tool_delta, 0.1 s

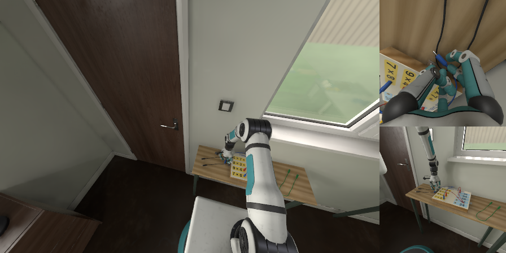R 306 983 510, 4 99 -14, 63 9 77, 27, tips 0 28 100, 23 -8 147, 11 15 147, -11 15 147, -23 -8 147. Base. Camera 1016, 0 74 67, 100 0 0

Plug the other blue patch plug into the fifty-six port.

R502501510500500500501t500500500i500500500m500500500r500500500l500500500
